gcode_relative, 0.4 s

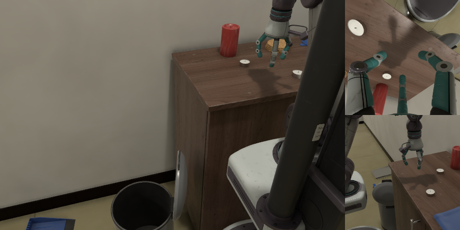R 390 -91 896, 2 -1 -100, 0 100 -1, 66, tips 0 -40 123, 34 20 123, -34 20 123. Camera -349 445 1297, 78 -21 -59, -27 -96 -2

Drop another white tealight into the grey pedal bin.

G91 G1 X4.2 Y-87.2 Z-6.6 A0.0 B0.4 C0.1 S66.4
